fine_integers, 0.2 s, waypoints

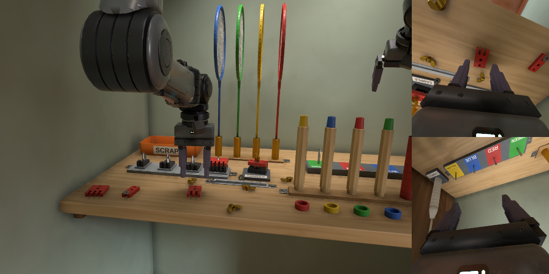R 460 -256 268, 57 -8 -82, 16 99 2, 94. L 288 246 54, 0 0 -100, -13 99 0, 48. Base. Camera -450 80 318, 96 18 -22, 19 -98 1
46022,-25558,26779,2104,25218,-419,9400,28795,24552,5450,-2073,31330,3,4767,0,0,0

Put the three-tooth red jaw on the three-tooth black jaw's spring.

46033,-25544,26793,2038,25148,-442,9400,28795,24552,2950,-1950,31388,3,4767,-26,13,2
